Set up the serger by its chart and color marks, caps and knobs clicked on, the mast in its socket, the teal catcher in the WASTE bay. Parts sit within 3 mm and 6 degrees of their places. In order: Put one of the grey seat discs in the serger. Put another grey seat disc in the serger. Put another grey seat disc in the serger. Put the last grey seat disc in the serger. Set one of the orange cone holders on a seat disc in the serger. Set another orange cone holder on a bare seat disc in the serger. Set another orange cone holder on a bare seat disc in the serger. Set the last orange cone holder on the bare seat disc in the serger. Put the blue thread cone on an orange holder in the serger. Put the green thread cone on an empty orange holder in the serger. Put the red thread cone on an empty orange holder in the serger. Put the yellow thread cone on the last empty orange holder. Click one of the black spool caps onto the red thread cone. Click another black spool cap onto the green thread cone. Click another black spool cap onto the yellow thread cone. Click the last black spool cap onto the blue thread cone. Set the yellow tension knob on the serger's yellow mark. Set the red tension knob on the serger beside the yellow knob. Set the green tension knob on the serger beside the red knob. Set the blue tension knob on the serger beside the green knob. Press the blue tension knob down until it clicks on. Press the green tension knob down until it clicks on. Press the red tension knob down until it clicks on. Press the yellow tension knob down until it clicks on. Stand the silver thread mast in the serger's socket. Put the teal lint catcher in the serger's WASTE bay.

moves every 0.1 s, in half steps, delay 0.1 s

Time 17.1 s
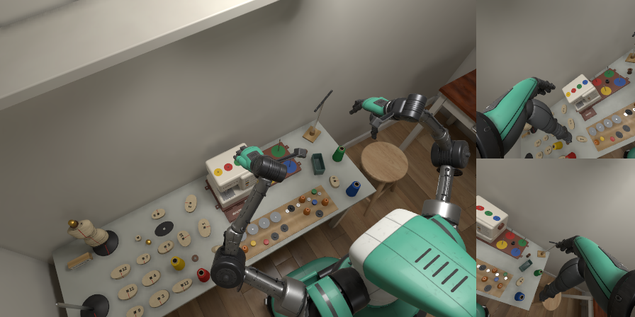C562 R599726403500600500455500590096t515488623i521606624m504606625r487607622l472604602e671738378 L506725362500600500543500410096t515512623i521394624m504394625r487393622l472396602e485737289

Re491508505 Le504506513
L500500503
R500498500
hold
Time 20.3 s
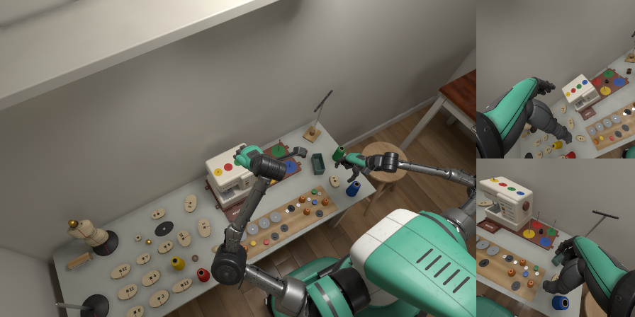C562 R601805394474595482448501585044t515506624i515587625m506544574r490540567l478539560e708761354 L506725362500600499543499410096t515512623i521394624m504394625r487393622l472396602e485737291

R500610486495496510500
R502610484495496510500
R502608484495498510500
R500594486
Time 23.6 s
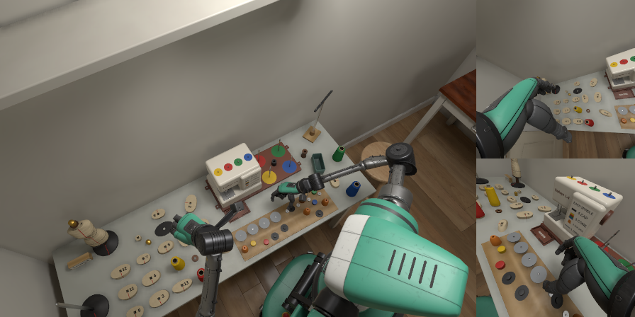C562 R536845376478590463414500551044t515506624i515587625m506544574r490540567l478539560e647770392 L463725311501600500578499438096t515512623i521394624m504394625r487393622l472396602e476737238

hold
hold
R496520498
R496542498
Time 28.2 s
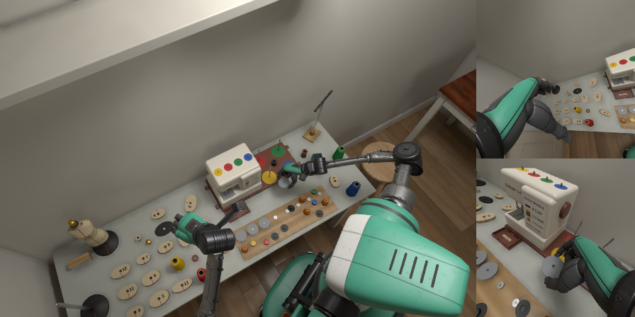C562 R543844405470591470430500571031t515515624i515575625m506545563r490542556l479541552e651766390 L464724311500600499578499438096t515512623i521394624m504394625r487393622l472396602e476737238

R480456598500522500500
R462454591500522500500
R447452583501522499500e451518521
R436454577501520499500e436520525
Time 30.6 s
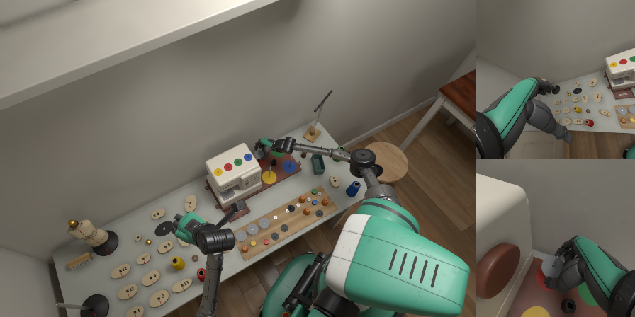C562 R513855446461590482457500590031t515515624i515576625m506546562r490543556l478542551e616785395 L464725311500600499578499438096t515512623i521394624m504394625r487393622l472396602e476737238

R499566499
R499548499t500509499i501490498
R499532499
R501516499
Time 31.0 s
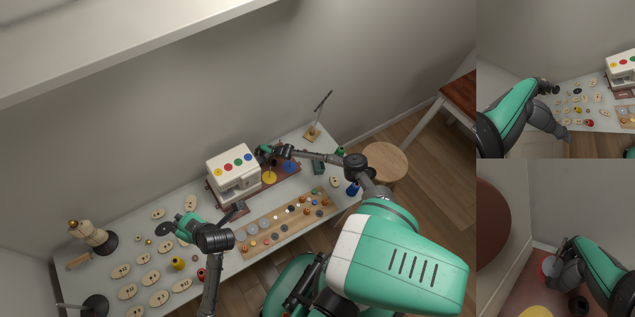C562 R513868446461590482457499590031t515515624i514576625m506546562r490543556l478542551e610790393 L464724311500600499578499438096t515512623i521394624m504394625r487393622l472396602e476737238

R501506499
R500506500501500499500
R499506499
hold
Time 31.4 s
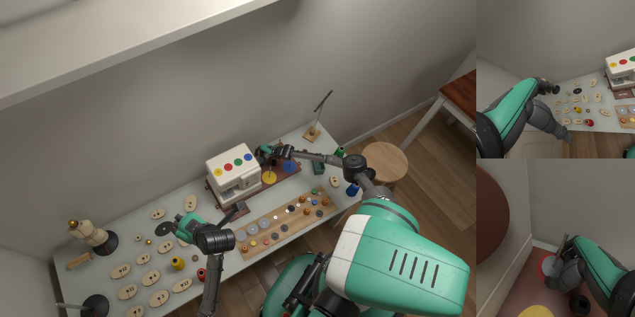C562 R513869446461590482458499591031t515515624i514576625m506546562r490543556l478542551e609791392 L464724311500600499578499438096t515512623i521394624m504394625r487393622l472396602e476737238

hold
R500500500
hold
hold
hold
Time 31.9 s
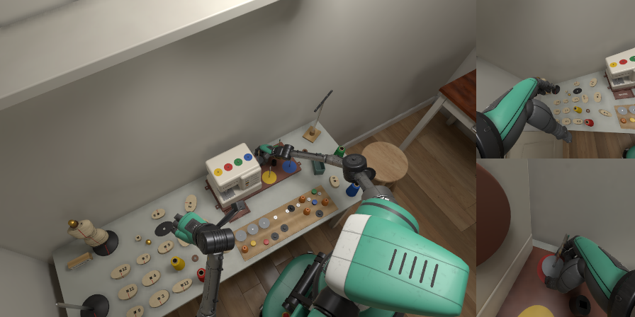C562 R513869446461590482457499590031t515515624i514576625m506546562r490543556l478542551e609791392 L464725311500600499578499438096t515512623i521394624m504394625r487393622l472396602e476737238

hold
R500500500
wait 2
Rt500508500i502490499
Rt500504500i501495500
Rt500500499i499500500
Rt500499500i499501500
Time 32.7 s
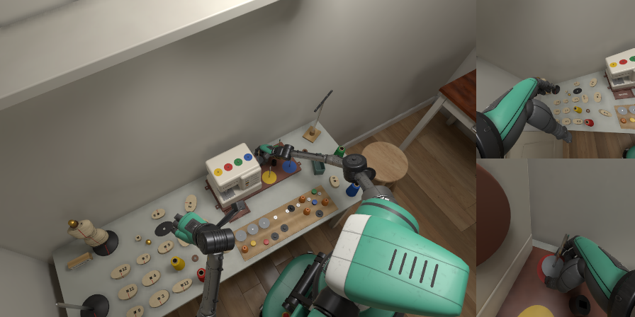C562 R513869446461590482458499591031t515515624i515576625m506546562r490543556l478542551e609791392 L464724311500600499578499438096t515512623i521394624m504394625r487393622l472396602e476737238

Rt500498500i500501500
Rt500498500i500502500
Rt500496500i500503500
Rt500491500i501508500m500499505r500499502l500499501
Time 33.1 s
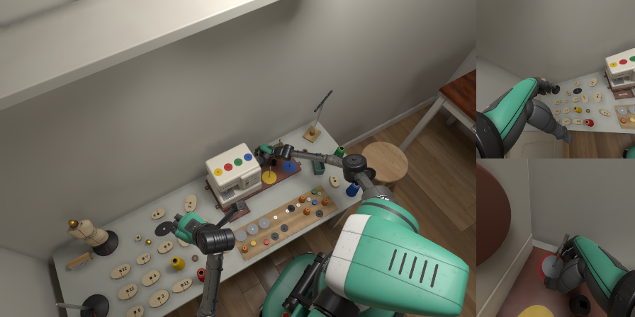C562 R513869446461590482457499590034t515514624i514579625m506546562r490543556l478542551e609791392 L464725311500600499578499438096t515512623i521394624m504394625r487393622l472396602e476737238

Rt500490500m500498507r500498506l501498505
Rt500491500m500498507r500498504l500499504
Rt499495500m500500506r500497504l500499503
R504490502m500500505r500499505l500500502
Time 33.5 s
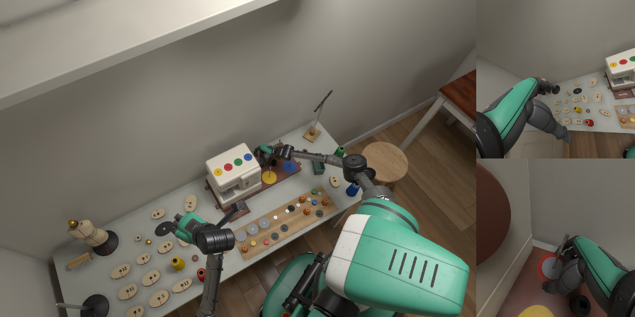C562 R513869446461590482457499591046t515504624i515586625m506543569r490541560l478540555e609791392 L464725311500600499578499438096t515512623i521394624m504394625r487393622l472396602e476737238

R513474505t499500500
R515454508t500504500r500501503l501500502
R514436506t500505500r500500502
R510418502500498500500l500500502
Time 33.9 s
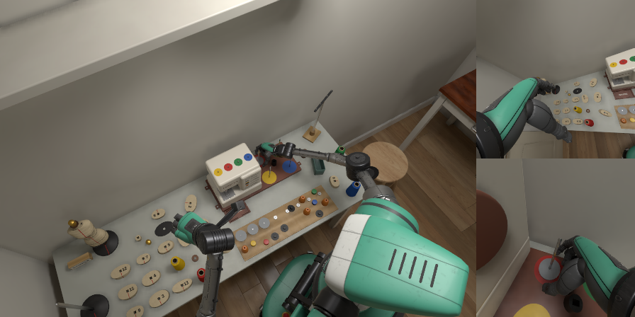C562 R515864447461590483458499591047t515503624i515586625m506543574r490540565l478540557e613789394 L463725311500600499578499438096t515512623i521394624m504394625r487393622l472396602e476737238

R506404495500496500500l500500502
R506398486497494500500
R511398476497494500500
R514402462500494500500e549454506
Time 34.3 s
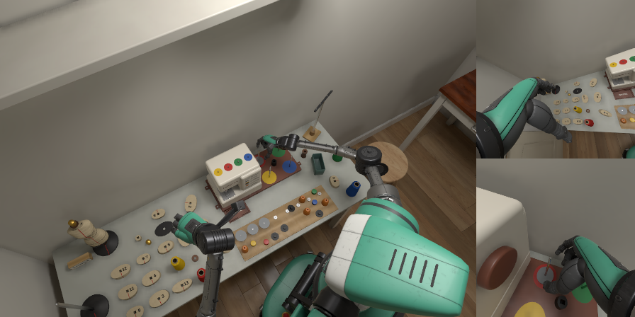C562 R517844446461590482455499590044t515506624i515586625m506543574r490540566l478540559e622781396 L464725311500600499578499438096t515512623i521394624m504394625r487393622l472396602e476737238

R518410450500494500500
R525426433497492500500
R529446417497492500500
R531470407499490499500
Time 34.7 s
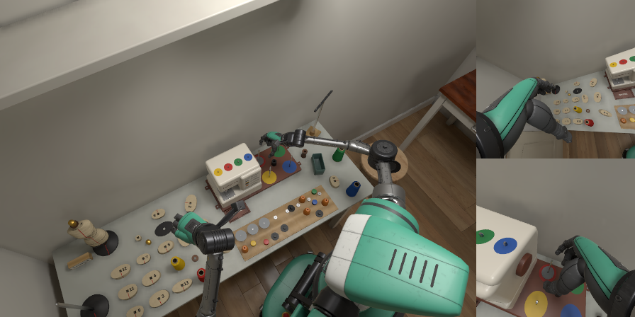C562 R521827438462590481452499588044t515506624i515586625m506543574r490540566l479540559e633772397 L464725311500600499578499438096t515512623i521394624m504394625r487393622l472396602e476737238

R530492400499490499500
R525512399497490500500
R524528400497492500500
R520540402499492499500
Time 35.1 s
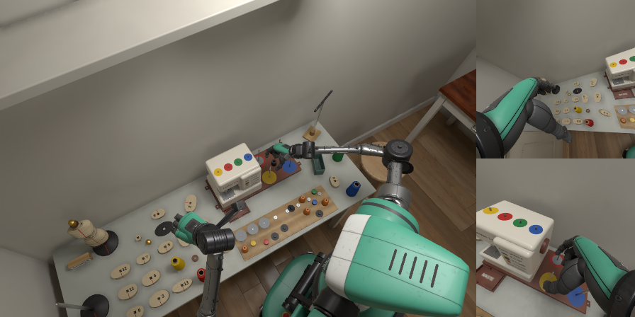C562 R528822415464590478446499584044t515506624i515586625m506543574r490540566l479540559e644767394 L464724311500600499578499438096t515512623i521394624m504394625r487393622l472396602e476737238

R514546404499490499500
R510552408500492500500
R504558411499492501500
R498562411497492500500
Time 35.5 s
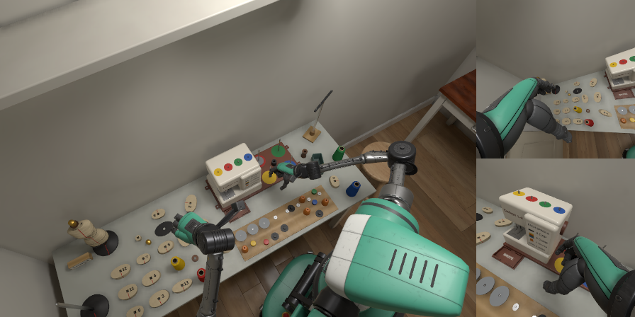C562 R532832394465591476441499581044t515506624i515586625m506543574r490540566l479540559e646769392 L464724311500600499578499438096t515512623i521394624m504394625r487393622l472396602e476737238

R491564415499494499500
R482566420500494500500e460548505
R474564426e452556501
R468552440500498500500
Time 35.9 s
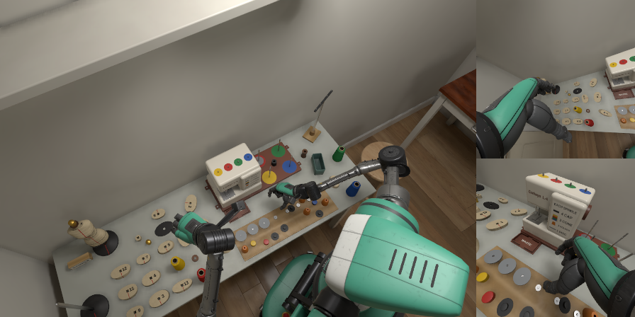C562 R530846376467590473438500578044t515506624i515586625m506543574r490540566l479540559e641778393 L464724311500600499578499438096t515512623i521394624m504394625r487393622l472396602e476737238

R469540458
R478524477
hold
hold
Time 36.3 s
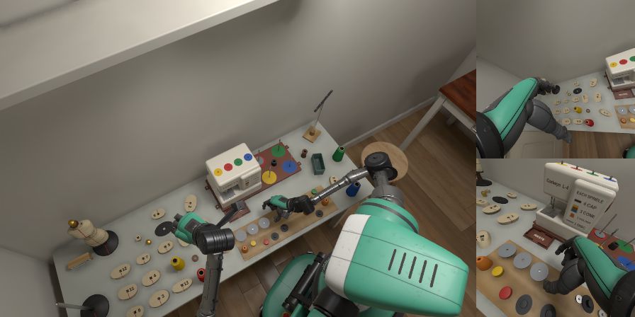C562 R524855366467590473437500578044t515506624i515586625m506543574r490540566l479540559e632788392 L463725311500600499578499438096t515512623i521394624m504394625r487393622l472396602e476737238

hold
hold
R493520496
R486540491501498499500
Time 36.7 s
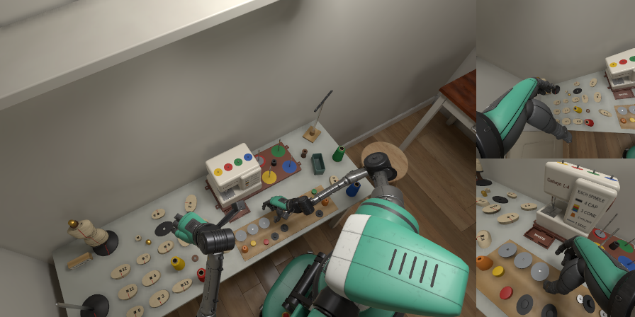C562 R524855366467590473437500578044t515506624i515586625m506543574r490540566l479540559e632788392 L464724311500600499578499438096t515512623i521394624m504394625r487393622l472396602e476737238

R481558485
R478564482
R481556482501500501500
R486540488
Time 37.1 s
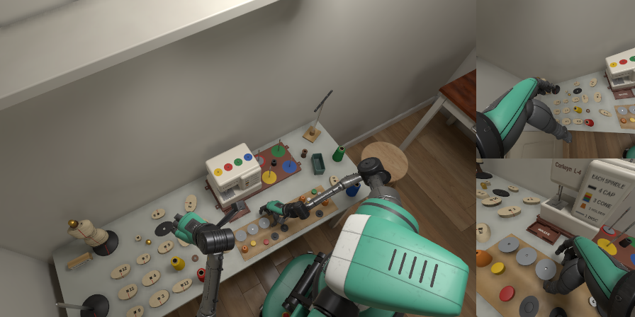C562 R520864364468591473436500577044t515506624i515586625m506543574r490540566l479540559e626796389 L464725311500600499578499438096t515512623i521394624m504394625r487393622l472396602e476737238

R493522493
hold
hold
hold
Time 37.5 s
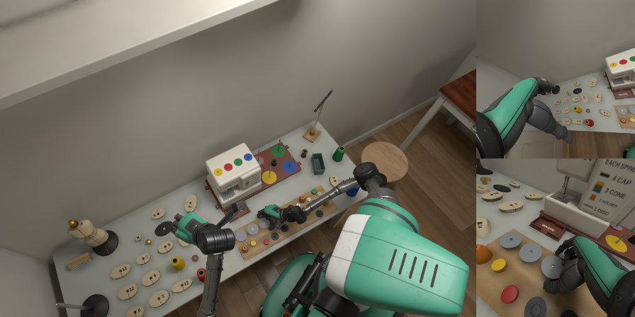C562 R518872361467591473436500577044t514507624i515586625m506543574r490540566l479540559e624799387 L464724311500600499578499438096t515512623i521394624m504394625r487393622l472396602e476737238

Rt501504500i500497500
Rt501509500i500491500
Rt501513500i500488500
Rt500512500i500488500
Rt500510500i500489500
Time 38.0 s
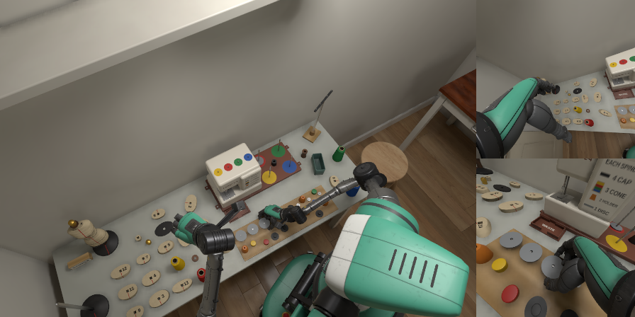C562 R518872361467591473436500577032t516513624i515577625m506543574r490540566l479540559e624799387 L464724311500600499578499438096t515512623i521394624m504394625r487393622l472396602e476737238

Rt499502500i500498500
Rt500506500i501494499m500500498r500500498l500500498
Rt500508499i501493498m500500497r500500497l501500497
R501496501t500511499i501490498m500500497r500500497e497492506
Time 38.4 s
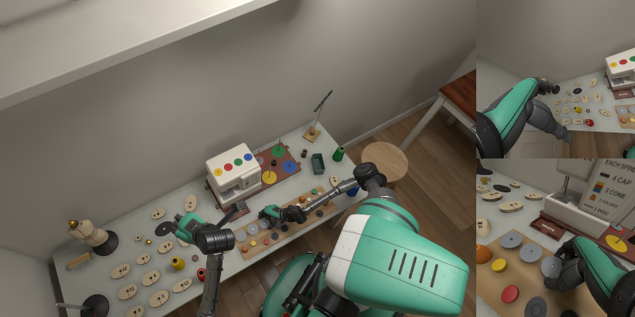C562 R518872361467591473436500577031t516513625i515575626m506544573r490540565l478540558e624799387 L464725311500600499578499438096t515512623i521394624m504394625r487393622l472396602e476737238

R501478504m500500497r500500497l501501498
R504456510m500500497r500500497l500500498
R518436527500504500500m500500497r500500497l500500498
R530424546500508500500
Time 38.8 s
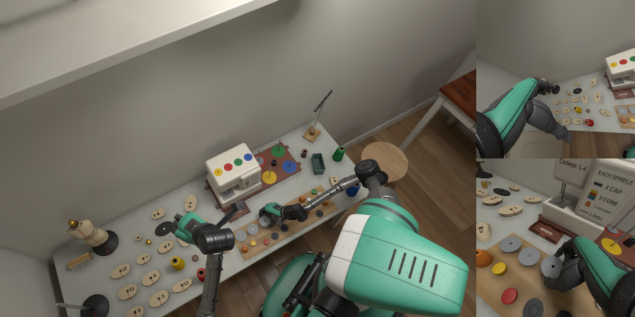C562 R519866363467591474437499577030t516514625i515575625m506544569r490540561l479540555e625796389 L463725311500600499578499438096t515512623i521394624m504394625r487393622l472396602e476737238

R534424559500510500500m500500497r500500497l500501498
R535430569500510500500
R535436575500512500500m500500497r500501498l500501498
R533440582500514500500
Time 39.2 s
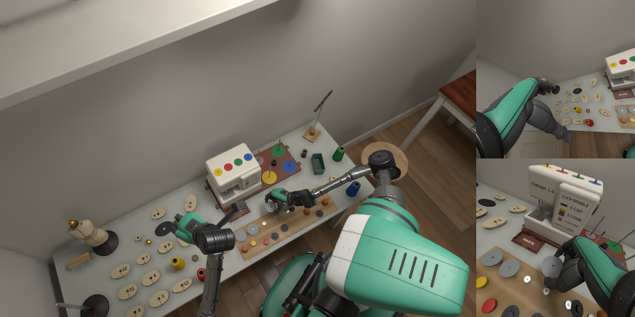C562 R526850377465591477443499582030t515514625i515575625m506544566r490540558l479541553e635785392 L464724311500600499578499438096t515512623i521394624m504394625r487393622l472396602e476737238

R530448584500514500500m500501498r500501499l500501498
R529452589500516500500
R526456594500516500500m500501499r499501499
R523462597500516500500
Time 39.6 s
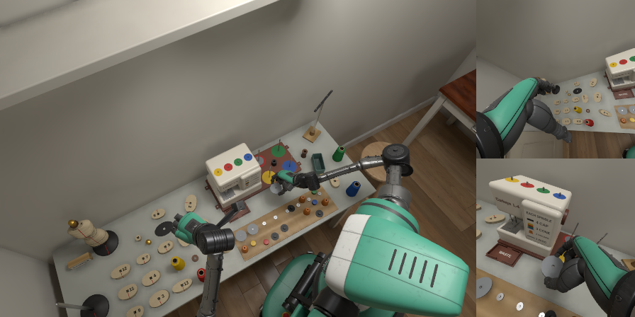C562 R533839396463591481452499588031t515514625i515575625m506545563r491541557l478542551e644773393 L464725311500600499578499438096t515512623i521394624m504394625r487393622l472396602e476737238

R521468598500518500500
R518470598500518500500r500501499
R517476600500516500500
R517480602501516499500
